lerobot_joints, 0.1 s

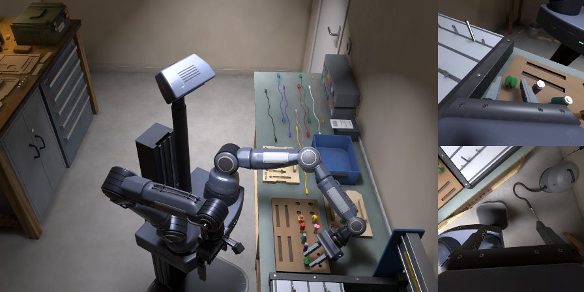R joints -27 -11 -21 97 -24 96 5, 312 -319 357, 0 0 -100, 0 -100 0, 110. L joints 15 74 35 54 -7 88 -115, 523 45 62, -51 -63 -58, -78 63 0, 40. Torso joints 537. Base. Camera 686 -892 1426, -39 64 -66, 85 52 0
{"right_j1.pos": -27.1, "right_j2.pos": -11.4, "right_j3.pos": -20.8, "right_j4.pos": 96.6, "right_j5.pos": -24.0, "right_j6.pos": 95.9, "right_j7.pos": 4.7, "right_grip.pos": 100, "left_j1.pos": 15.0, "left_j2.pos": 74.0, "left_j3.pos": 34.7, "left_j4.pos": 54.4, "left_j5.pos": -6.9, "left_j6.pos": 87.7, "left_j7.pos": -114.9, "left_grip.pos": 36, "t1.pos": 537.1, "forward.pos": 0.0, "left.pos": 0.0, "turn_left.pos": 0.0}

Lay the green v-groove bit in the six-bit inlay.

{"right_j1.pos": -27.1, "right_j2.pos": -11.4, "right_j3.pos": -20.8, "right_j4.pos": 96.7, "right_j5.pos": -24.0, "right_j6.pos": 95.9, "right_j7.pos": 4.7, "right_grip.pos": 100, "left_j1.pos": 15.3, "left_j2.pos": 74.8, "left_j3.pos": 34.4, "left_j4.pos": 54.4, "left_j5.pos": -7.1, "left_j6.pos": 86.9, "left_j7.pos": -115.4, "left_grip.pos": 36, "t1.pos": 537.2, "forward.pos": 0.0, "left.pos": 0.0, "turn_left.pos": 0.0}
